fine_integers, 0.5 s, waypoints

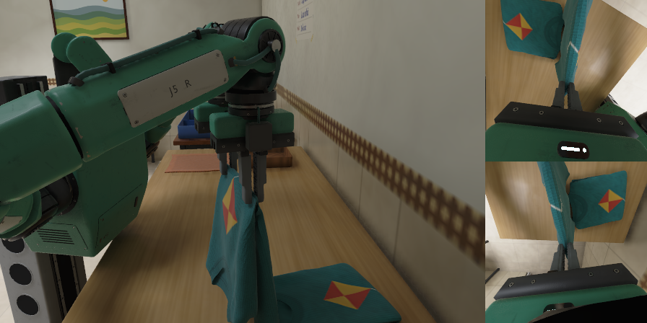R 533 -300 295, 1 1 -100, 90 43 1, 7. L 466 -166 291, 0 1 -100, -90 -43 0, 7. Base. Camera 612 -793 497, -18 94 -29, 98 18 -2
53272,-29989,29488,-16796,-26539,-173,702,46570,-16574,29057,-26504,16729,60,745,0,0,0

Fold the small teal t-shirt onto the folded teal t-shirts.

54101,-30848,28963,-16791,-26542,-173,664,47634,-17238,28660,-26504,16721,72,648,-1,0,0
